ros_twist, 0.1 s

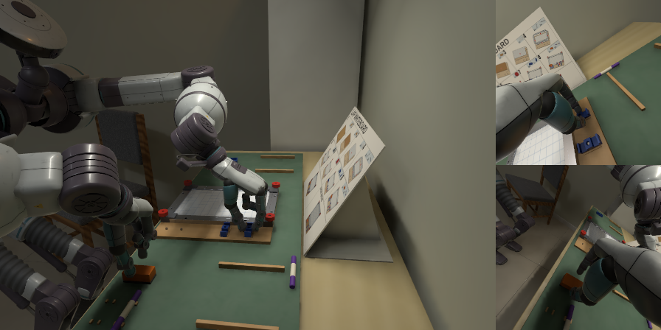R 605 -347 842, 0 0 -100, 0 100 0, 20, tips 21 30 153, 23 86 155, 8 54 93. L 805 -163 826, 4 -1 -100, -100 -1 -4, 1, tips 23 -43 154, 24 -74 155, 9 -55 79. Base. Camera 933 -871 1242, -16 93 -34, 99 16 -4

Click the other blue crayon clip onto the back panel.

right_twist: {linear: {x: 0.000, y: 0.000, z: 0.000}, angular: {x: 0.00, y: 0.00, z: 0.00}}
right_gripper: {position: 0.020}
right_thumb: {thumb_x: 0.000, thumb_y: 0.000, thumb_z: 0.000}
right_index: {index_x: 0.000, index_y: 0.000, index_z: 0.000}
right_middle: {middle_x: 0.000, middle_y: 0.000, middle_z: 0.000}
left_twist: {linear: {x: 0.000, y: 0.000, z: 0.000}, angular: {x: 0.00, y: 0.00, z: 0.00}}
left_gripper: {position: 0.000}
left_thumb: {thumb_x: -0.017, thumb_y: -0.006, thumb_z: -0.006}
left_index: {index_x: 0.000, index_y: 0.000, index_z: 0.000}
left_middle: {middle_x: 0.000, middle_y: 0.000, middle_z: 0.000}
cmd_vel: {linear: {x: 0.000, y: 0.000}, angular: {z: 0.00}}
